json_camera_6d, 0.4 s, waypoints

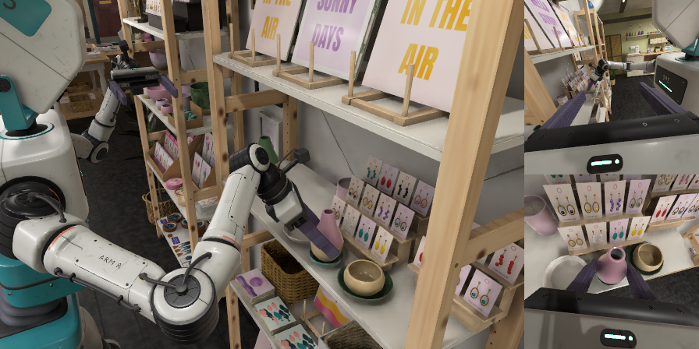R 141 145 876, 64 65 41, 12 44 -89, 67. L -303 -213 1090, 50 50 -71, -86 22 -46, 128. Camera 582, -2 -89 -45
{"right": {"position": [0.141, 0.145, 0.876], "rotation": [0.759, -0.617, -0.207, 0.118, 0.444, -0.888], "gripper": 0.067}, "left": {"position": [-0.303, -0.213, 1.090], "rotation": [0.074, -0.837, -0.542, -0.863, 0.219, -0.456], "gripper": 0.128}}

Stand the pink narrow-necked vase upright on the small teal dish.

{"right": {"position": [0.141, 0.152, 0.879], "rotation": [0.758, -0.618, -0.207, 0.119, 0.444, -0.888], "gripper": 0.050}, "left": {"position": [-0.303, -0.213, 1.090], "rotation": [0.074, -0.837, -0.542, -0.863, 0.219, -0.456], "gripper": 0.128}}
